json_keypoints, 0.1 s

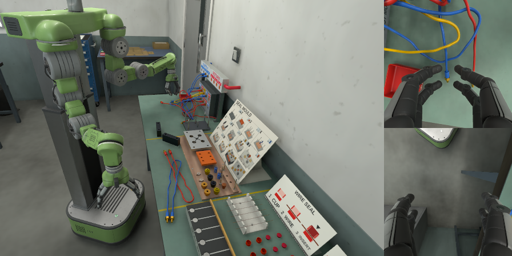R 406 -420 52, 0 0 -100, 82 57 0, 126, tips 18 -74 147, 18 74 147, -18 74 147, -18 -74 147. L 303 570 87, 16 -20 -97, -78 -63 1, 22, tips 19 19 146, 18 -19 147, -18 -20 147, -18 19 147. Base. Camera 787 -938 756, -17 83 -52, 97 24 6
{"right": {"points": [405.7, -419.4, 172.1, 345.7, -461.2, 52.1, 465.6, -377.8, 52.0], "thumb": [18.4, -73.8, 146.7], "index": [18.4, 73.7, 146.7], "middle": [-18.4, 73.7, 146.7], "ring": [-18.4, -73.6, 146.7]}, "left": {"points": [284.6, 594.6, 202.6, 286.8, 556.8, 86.8, 319.7, 583.6, 86.5], "thumb": [18.6, 19.3, 146.5], "index": [18.4, -19.1, 146.6], "middle": [-18.4, -19.5, 146.7], "ring": [-18.4, 19.4, 146.7]}, "base": [0.0, 0.0, 0.000]}

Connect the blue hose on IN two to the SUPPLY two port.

{"right": {"points": [405.8, -419.1, 172.2, 345.8, -460.9, 52.3, 465.7, -377.6, 52.1]}, "left": {"points": [279.1, 597.5, 174.5, 286.1, 559.0, 59.1, 316.8, 588.6, 59.0], "thumb": [18.6, 19.1, 146.5], "index": [18.4, -19.9, 146.5], "middle": [-18.4, -20.3, 146.5], "ring": [-18.4, 19.8, 146.5]}}
